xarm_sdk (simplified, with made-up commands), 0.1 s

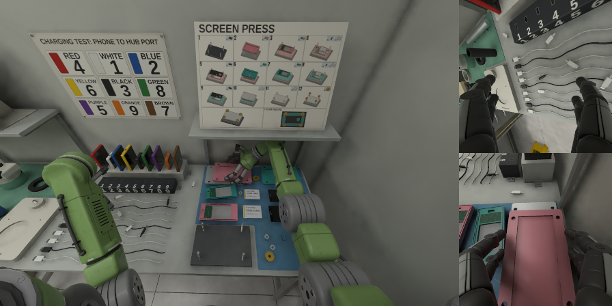R 655 21 45, -1 70 -72, 100 1 0, 95, tips 18 -56 146, 18 56 147, -18 62 145, -18 -61 145. L 417 505 130, 19 47 -86, -26 -82 -51, 126, tips 18 74 147, 18 -74 146, -18 -74 146, -18 74 147. Base. Camera 118 4 650, 74 3 -68, 4 -100 0
right.set_servo_cartesian([654.7, 21.0, 45.1, -179.8, -44.3, 90.3])
right.set_gripper_position(642)
right.move_thumb(18.4, -55.6, 146.4)
right.move_index(18.4, 55.6, 146.7)
right.move_middle(-18.4, 61.8, 145.2)
right.move_ring(-18.4, -60.7, 145.5)
left.set_servo_cartesian([417.4, 504.9, 130.2, -149.4, -2.1, -18.7])
left.set_gripper_position(850)
left.move_thumb(18.4, 74.1, 146.6)
left.move_index(18.4, -73.9, 146.4)
left.move_middle(-18.4, -74.3, 146.5)
left.move_ring(-18.4, 74.0, 146.6)
base.move(0.0, 0.0, 0.0)

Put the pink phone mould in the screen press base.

right.set_servo_cartesian([626.8, 26.8, 55.3, -179.6, -45.7, 90.7])
right.move_thumb(18.4, -55.8, 146.4)
right.move_index(18.4, 55.9, 146.7)
right.move_middle(-18.4, 38.7, 148.2)
right.move_ring(-18.4, -35.7, 147.5)
left.set_servo_cartesian([417.3, 504.9, 130.2, -149.4, -2.1, -18.7])
left.move_thumb(18.4, 74.0, 146.6)
left.move_index(18.4, -73.7, 146.5)
left.move_middle(-18.4, -74.1, 146.5)
left.move_ring(-18.4, 74.1, 146.5)
